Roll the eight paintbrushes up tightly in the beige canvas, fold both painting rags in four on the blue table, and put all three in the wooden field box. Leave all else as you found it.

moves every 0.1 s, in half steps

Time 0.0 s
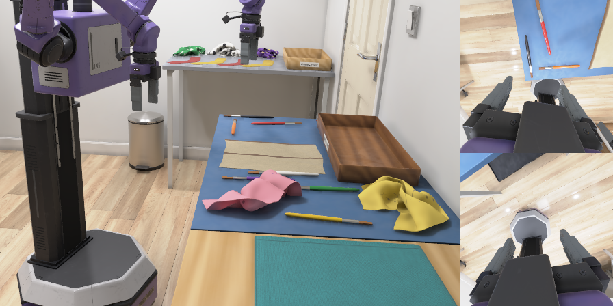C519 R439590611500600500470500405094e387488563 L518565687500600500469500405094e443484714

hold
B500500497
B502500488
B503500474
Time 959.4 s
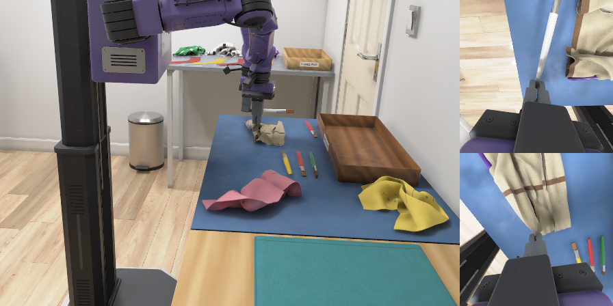C519 R524603625500600500597500475003e512510551 L518612694493600501472499404007e493479690

L503518500502474509500
L503526500504478510500
L502528499502482509500
L502524499501488507500
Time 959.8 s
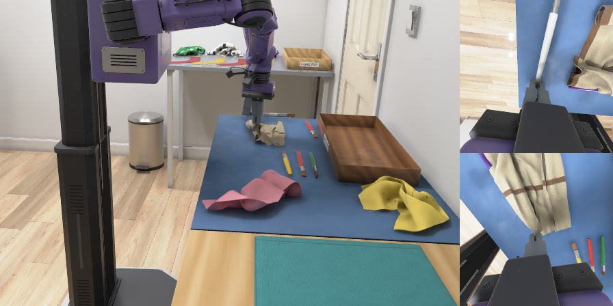C519 R524603625500600500597500475003e512510551 L518616694487599501489500401007e497483688

L502516499500492506503
L500508500
L500502500500498500509
hold
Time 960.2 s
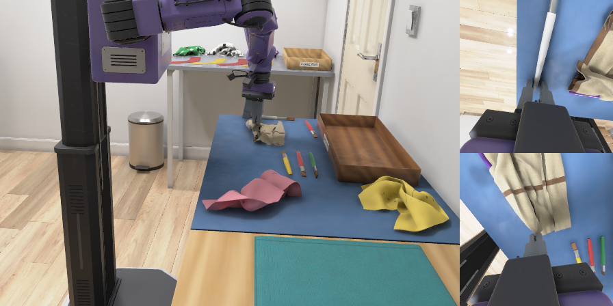C519 R524603625500600500597500475003e512510551 L519618694484599500492499400018e498485688

hold
L500494500
L500486500
L502478499500504500500
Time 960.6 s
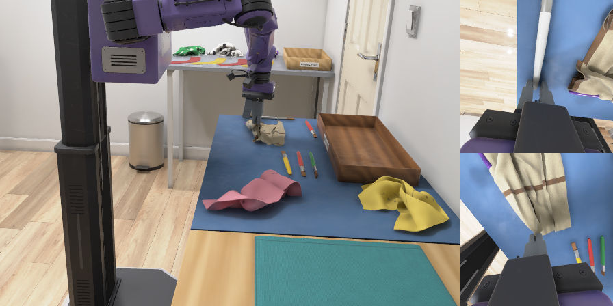C519 R524603625500600500597500475003e512510551 L518618693485599501493499400018e497485688

L502472496500510500500
L502474493497518500500
L502476493496528498500
L502480493495534497500
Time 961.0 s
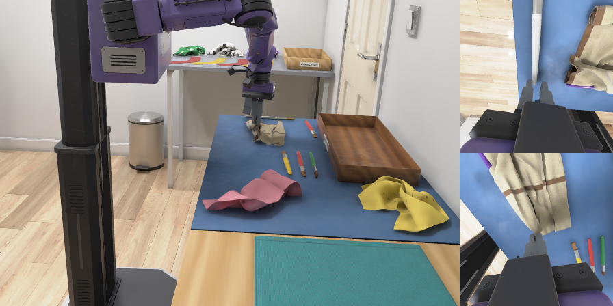C519 R524603625500600500597500475003e512510551 L519613693485599501484498401018e495481688

L503482492493538495500
L504484489492540497500
L504486486492540497503
L504488486493540495500
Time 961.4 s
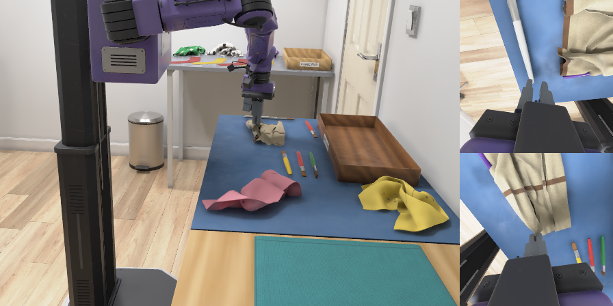C519 R524603625500600500597500475003e512510551 L519610691488599500462495408020e492479691

L504490486493540495500
L504492486493540495500
L504492486493540495500
L505494485493540495500e486502523
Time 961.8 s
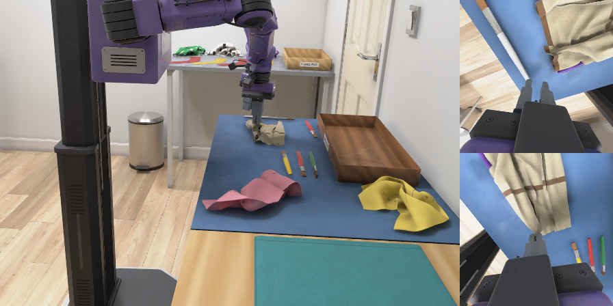C519 R524603625500600500597500475003e512510551 L520609689490599498441493420021e490478693

L504496483493542495500
L504498483495542497500
L503498482495542497500
L504500483495540497500
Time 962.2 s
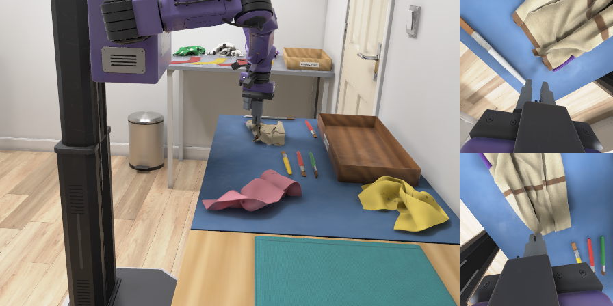C519 R524603625500600500597500475003e512510551 L521608686492600497423492437021e488479697

L503500482492540497500
L504502483492540497500
L504504483492540497503
L504506483493540495500
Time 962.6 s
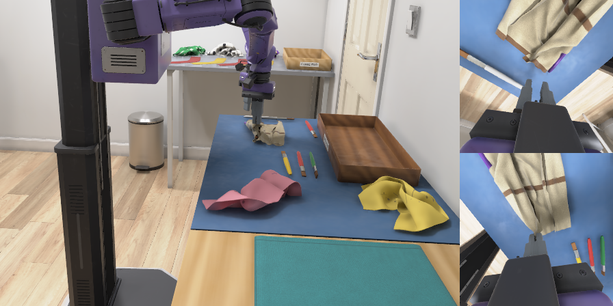C519 R524603625500600500597500475003e512510551 L522609683493600494410491457021e487481700

L504506483493540495500
L501506483493540495500
L501506483493540495500
L501508486493538495500
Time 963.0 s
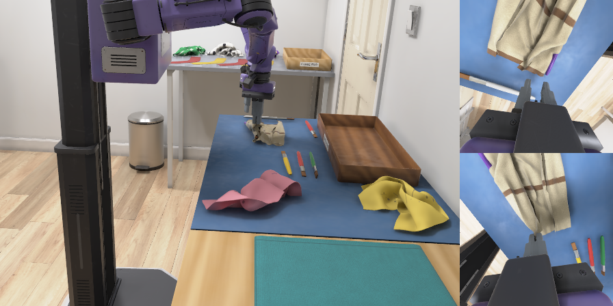C519 R524603625500600500597500475003e512510551 L522610681494600492403492477024e486483703

L501510486495536497500
L501508489495530497500
L501506492496526498500
L500504494496518498500
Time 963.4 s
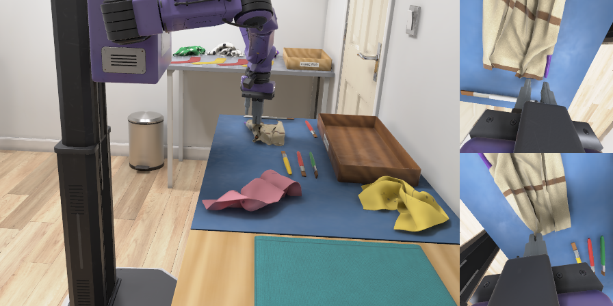C519 R524603625500600500597500475003e512510551 L522611678494599490400494499024e486486705

L499504496499512498500
L499502498499506498500
hold
hold
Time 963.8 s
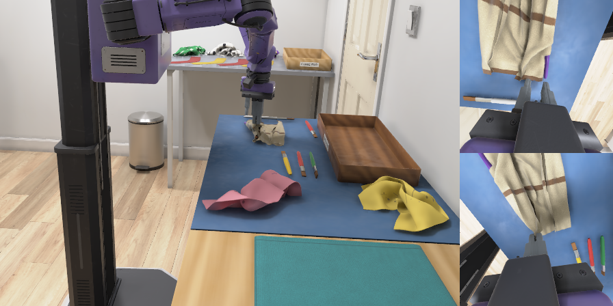C519 R524603625500600500597500475003e512510551 L522612678494599489400495505024e486487706

hold
hold
hold
L492502499500498500500
L483504502500496500500
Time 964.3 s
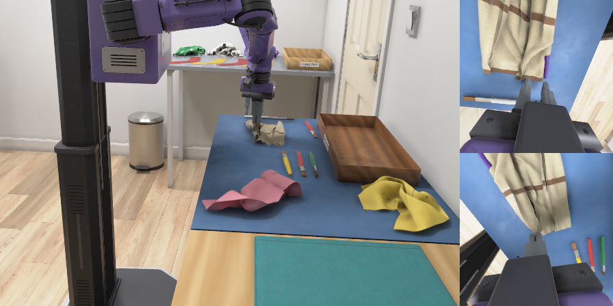C519 R524603625500600500597500475003e512510551 L522612678494599489400495505024e485487706

L474504504501492502500
L471504504501490502500e493496504
L471506504501492502500e494494502
L476506503500492500500
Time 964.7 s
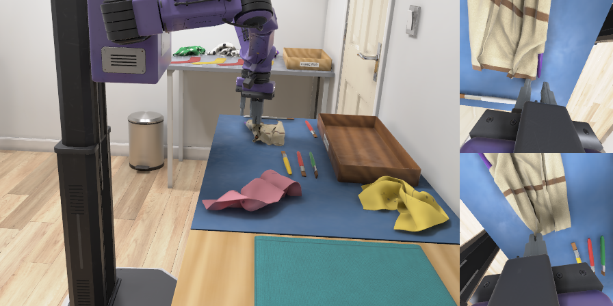C519 R524603625500600500597500475003e512510551 L518612678494599490400494501024e484486707

L483504502
hold
L497500500
hold
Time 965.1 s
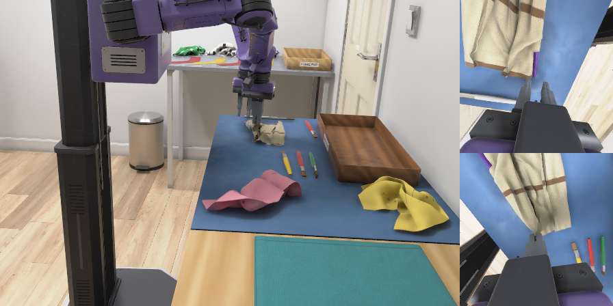C519 R524603625500600500597500475003e512510551 L515613679495599489400494498024e484485706

hold
hold
L499500493501498502500
L501502486501496502496
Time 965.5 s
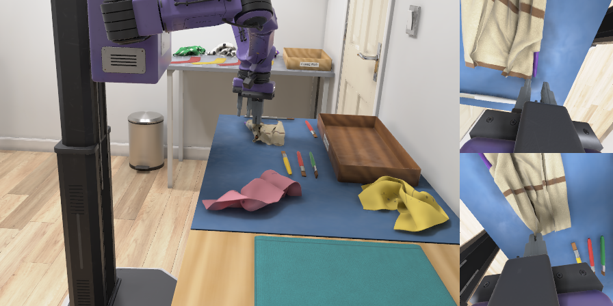C519 R524603625500600500597500475003e512510551 L515613679494599489400494497024e484485706

L500506479503494500500
L502512475503492500495
L502518477506490500500
L503522482504490502500
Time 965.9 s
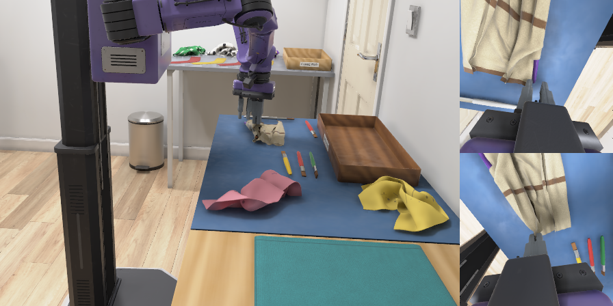C519 R524603625500600500597500475003e512510551 L516615675494599491400494493019e489485701

L502522487503490500500
L501520492503492500495
L502514496
L504510499501498502497
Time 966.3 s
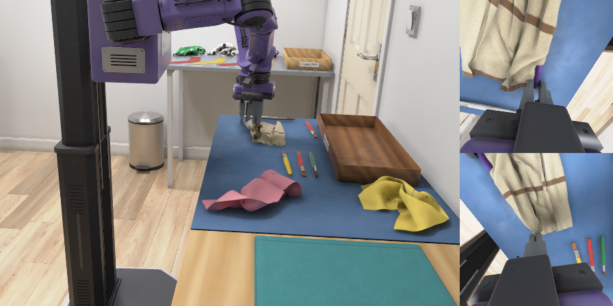C519 R524603625500600500597500475003e512510551 L516618673495600493401494488013e493485696

L506508500500498500496
L503508500498500501497
L503508500500500500500
R503500500 L501508502501500502497
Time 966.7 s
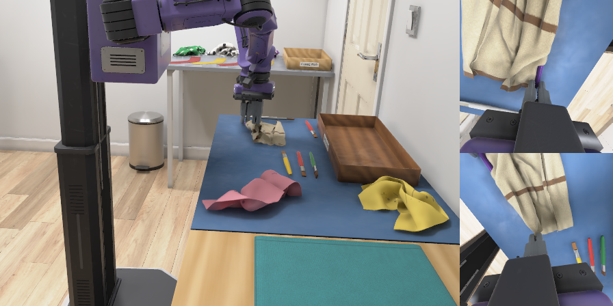C519 R524603625500600500597500475003e512510551 L517618673495600492401494488008e493486697

hold
hold
hold
hold
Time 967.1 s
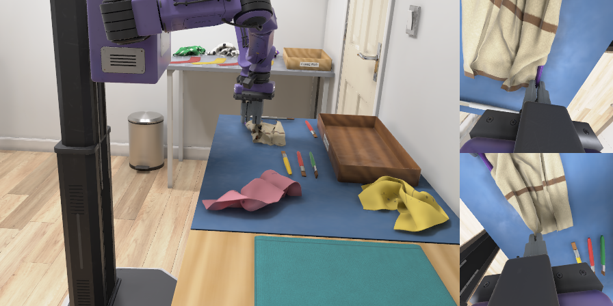C519 R524603625500600500597500475003e512510551 L517617673495600493401494487007e493486696

hold
hold
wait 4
L498506504
L498504507
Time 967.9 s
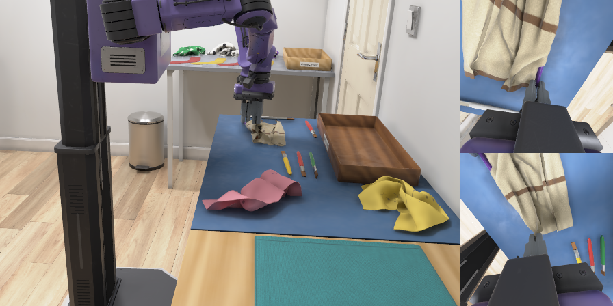C519 R524603625500600500597500475003e512510551 L517617673495600493401494487007e493486696

L496502514
L493500522
L492500528
L491504532
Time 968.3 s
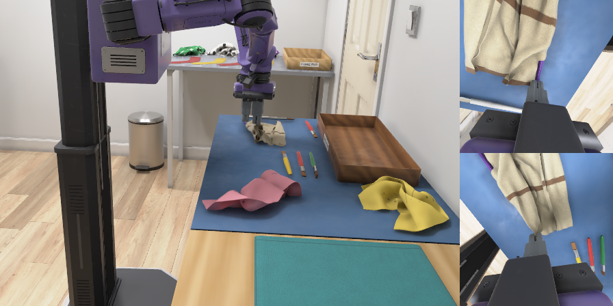C519 R524603625500600500597500475003e512510551 L516616675495600492401494487000e491485699

L495506531
L503500495500500500500
hold
hold
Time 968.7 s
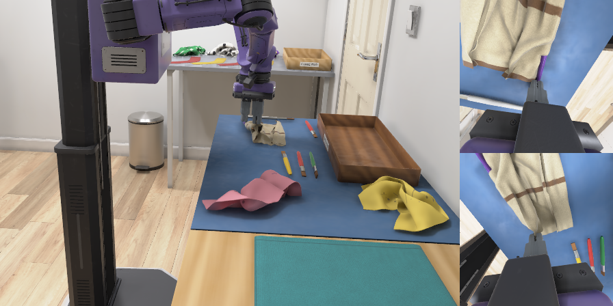C519 R524603625500600500597500475003e512510551 L516617677495600492401494487000e491485699

hold
hold
hold
L500498503
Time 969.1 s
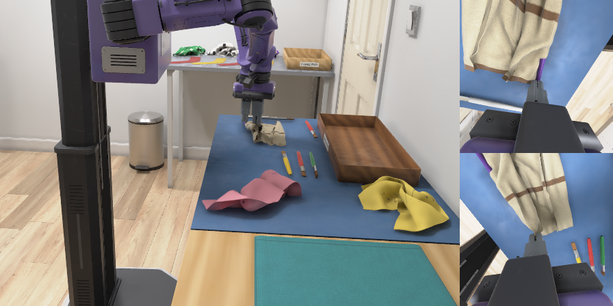C519 R524603625500600500597500475003e512510551 L516617676495600492401494487000e491485699

L500494500500500500509
L498490501
L498488501500500500526
L497490503
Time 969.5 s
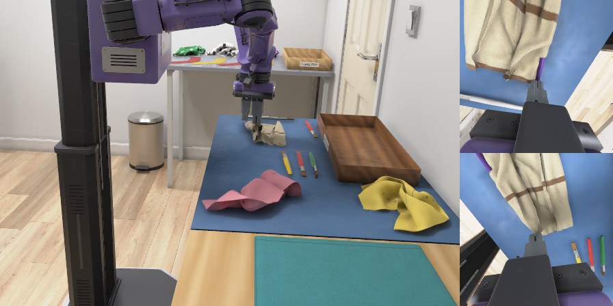C519 R524603625500600500597500475003e512510551 L516615676495600492401494487003e490484699

L497492503
L497494503
hold
hold
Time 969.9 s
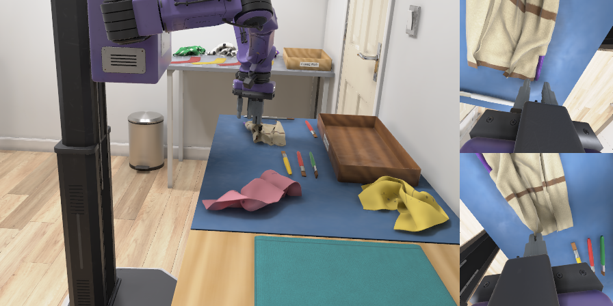C519 R524603625500600500597500475003e512510551 L516614676495600492401494487027e489483700

hold
hold
hold
hold
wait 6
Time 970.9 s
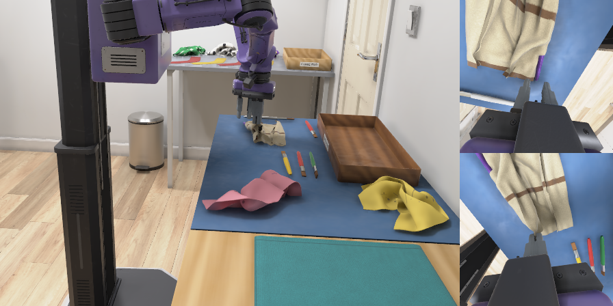C519 R524603625500600500597500475003e512510551 L516614676495600492401494487027e489483700

hold
hold
hold
hold
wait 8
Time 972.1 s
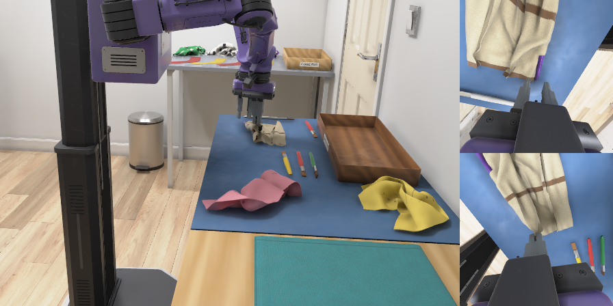C519 R524603625500600500597500475003e512510551 L516614676495600492401494487027e489483700

hold
hold
hold
hold
hold
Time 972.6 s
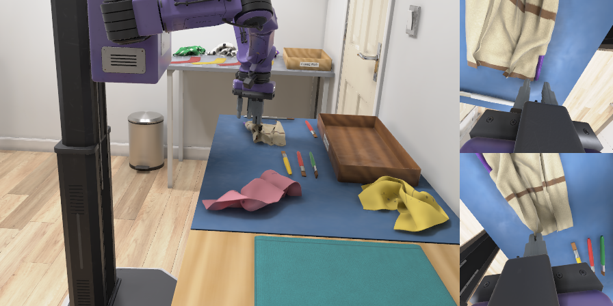C519 R524603625500600500597500475003e512510551 L516614676495600492401494487027e489483700

hold
hold
hold
hold
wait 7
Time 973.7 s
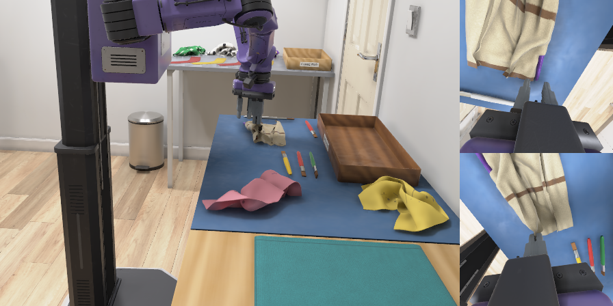C519 R524603625500600500597500475003e512510551 L516614676495600492401494487027e489483700

hold
hold
hold
hold
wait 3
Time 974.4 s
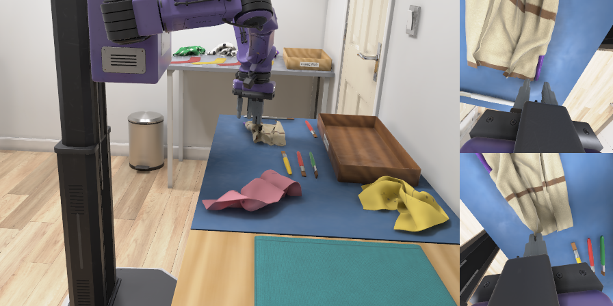C519 R524603625500600500597500475003e512510551 L516614676495600492401494487027e489483700

hold
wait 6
L501494502
L507486502
L517478504500502500500
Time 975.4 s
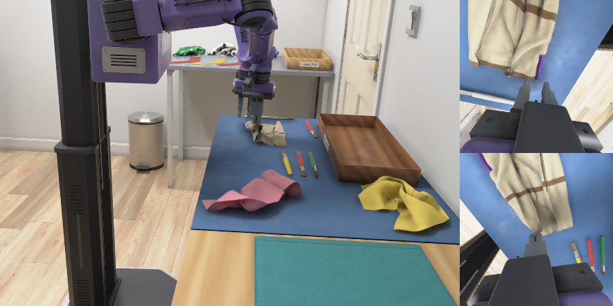C519 R524603625500600500597500475003e512510551 L516613677494600493401494488027e489483700

L527472503500504500500
L537476500500504500500
L543484494500506500497
L545498488500506500497
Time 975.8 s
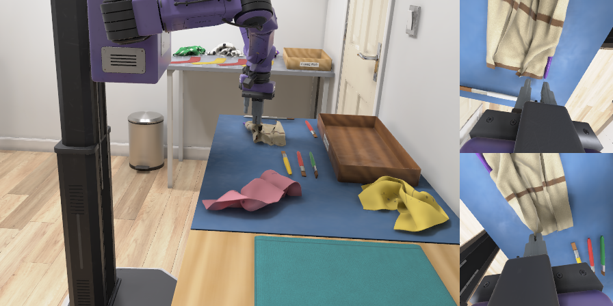C519 R524603625500600500597500475003e512510551 L522609677494600493401494490024e487483702

L543510486
L538522486502504499500
L528530486500504500500
L516532488500504500500
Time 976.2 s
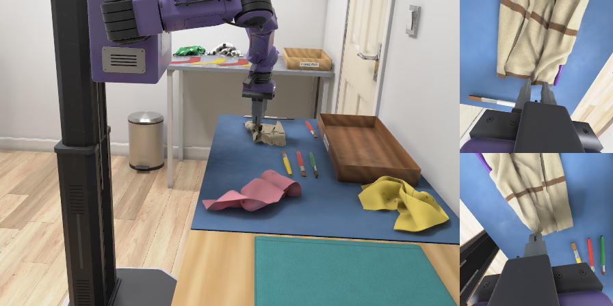C519 R524603625500600500597500475003e512510551 L528613674494600493400493493024e492487700

L508526493499504498500
L505516496
hold
hold
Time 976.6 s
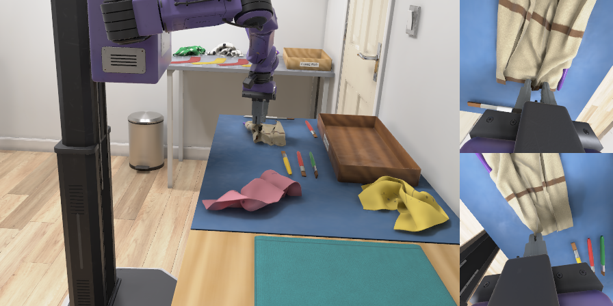C519 R524603625500600500597500475003e512510551 L529616674494600493400494494024e494490699

L500500500500500500496
hold
L500500500500500500496
hold
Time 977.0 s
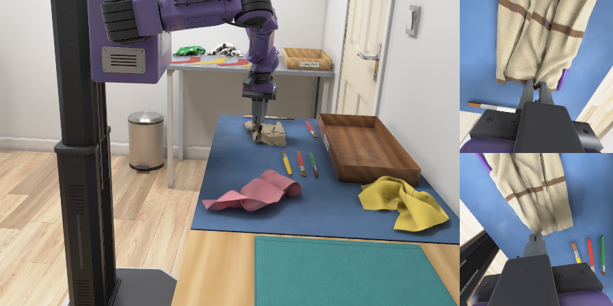C519 R524603625500600500597500475003e512510551 L529616674494600493400494494016e494490699

L499500498500500500496
hold
L500500500500500500497
L500500500
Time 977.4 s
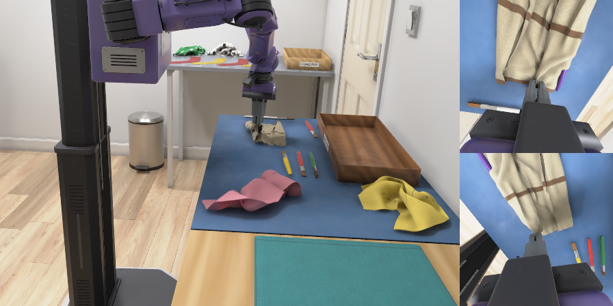C519 R524603625500600500597500475003e512510551 L529616674494600493400494494007e494490699

L500500500500500500497
hold
hold
hold
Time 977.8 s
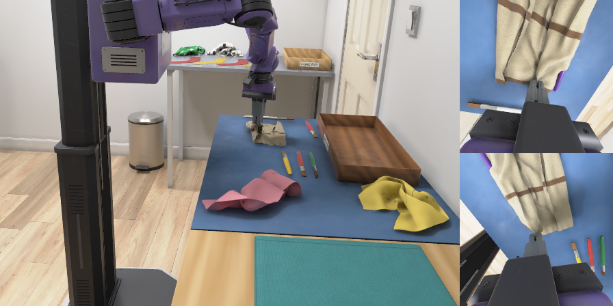C519 R524603625500600500597500475003e512510551 L529616674494600493400494494003e494490699

hold
L500498500500500500506
hold
hold
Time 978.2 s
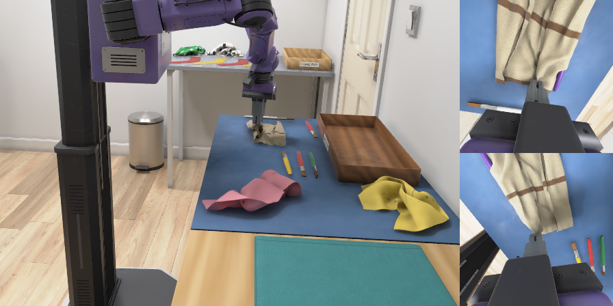C519 R524603625500600500597500475003e512510551 L529616674494600493400494494003e494490699

hold
hold
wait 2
L496496501
L494490502
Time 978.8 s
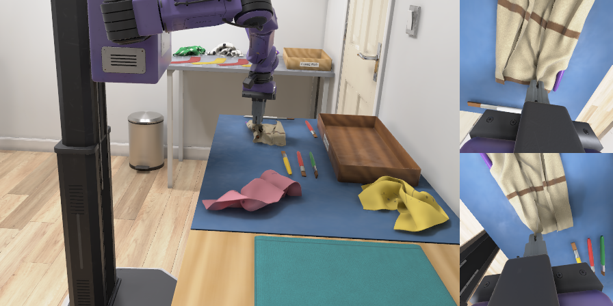C519 R524603625500600500597500475003e512510551 L529616674494600493400494494003e494489699

L490482504
L487478503497502500500
L486474505
L484474506497504500500
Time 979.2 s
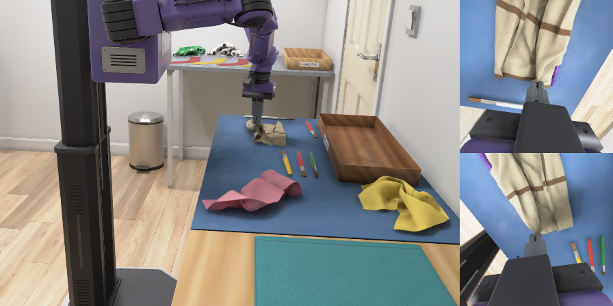C519 R524603625500600500597500475003e512510551 L527612674495600492400494495003e491487701

L484472506497504500500
L484474506
L486478505497502500500
L490482504498502501500
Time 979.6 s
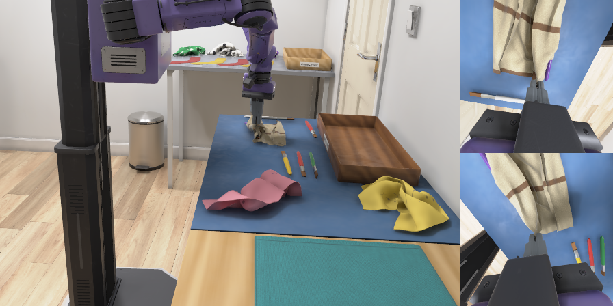C519 R524603625500600500597500475003e512510551 L525608675495599490400495497003e486484703

hold
L497494500
hold
hold
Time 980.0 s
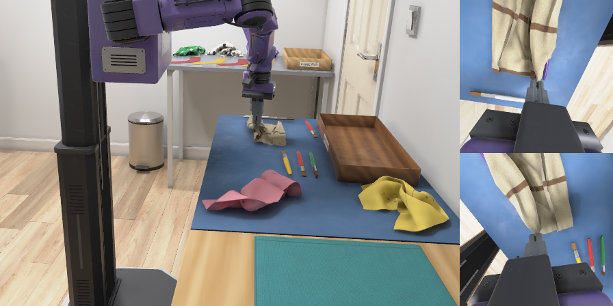C519 R524603625500600500597500475003e512510551 L524607675494599490400494498003e485483704

hold
R497500500 L497498500
R492500499 L493496501e489502512
R483500499 L484494500498502501500e486500515
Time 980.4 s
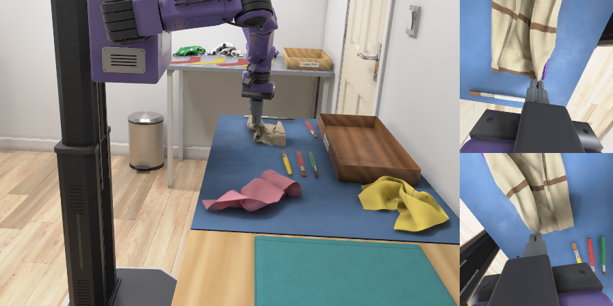C519 R524603625500600500597500475003e512510551 L523606676494599490400494498003e484483705

R476500497 L479494500e483498514
R470500497500500503500 L472494501497504503500e484496512
R468502496 L469494501497504503500
R466502498 L467496499497504503500
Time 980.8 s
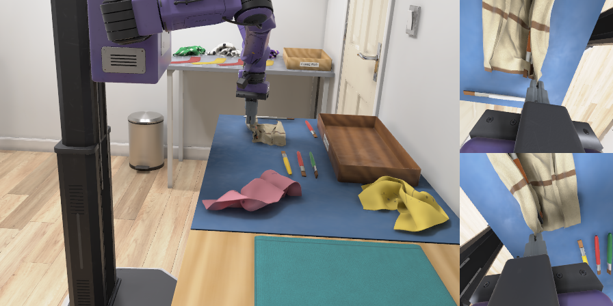C519 R519603624499600500597501475003e512509551 L519605676493599489400493499003e481482707

R466504498500498503500 L467500499497504503500
R465508499 L466504500498504501500
R466510500500496503500 L466508500498504501500
R466514500 L466512500498504501500
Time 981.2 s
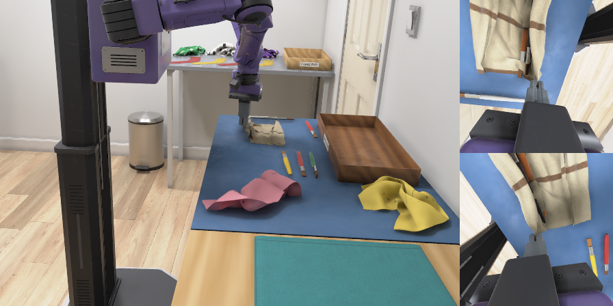C519 R513605624498600500597502476003e511508551 L513606676492599487400492502003e479481708

R469518501500496503500 L469514501498504501500
R470520499e501512502 L472518501497504503500
R473522500501496502500 L473520502
R476524500501496502500 L477522501498502501500
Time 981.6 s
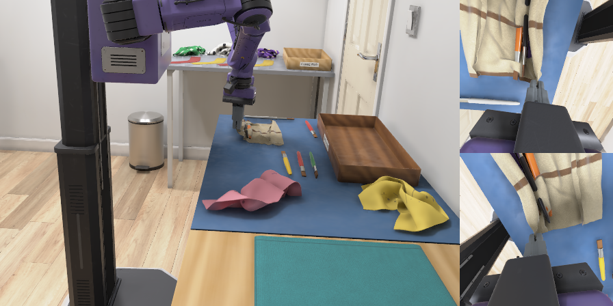C519 R508608624497600500598503478003e511509552 L508609676491599486400491504003e479482709

R477526498501494502500 L479524500
R482528497 L482524500
R485526498500496500500 L484524500
R490520498500496500500 L490518501
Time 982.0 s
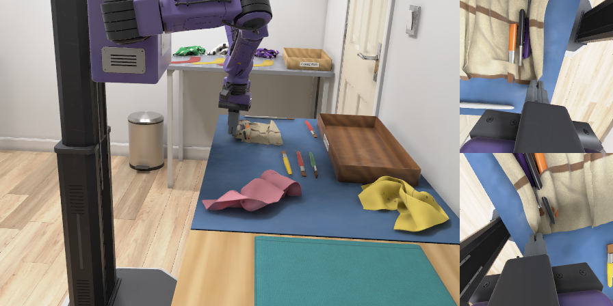C519 R505613624496600500598504481003e511512553 L505613676490599486401491504003e481484708

R494514500 L493514501
R497508500
L497504500
hold
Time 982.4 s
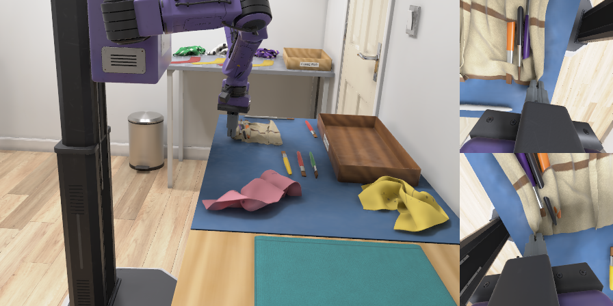C519 R504614624496600500598504482003e511513554 L505615676491599486400491504003e483485708

hold
hold
hold
R497504500
R494510500
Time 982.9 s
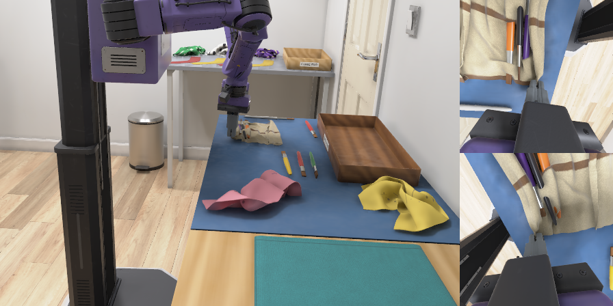C519 R504614624496600500598504482003e511513554 L504615676491599486400491504003e483485708

R492514499
R490514501500500500510
R490510501500500500507
R490504501500500500506
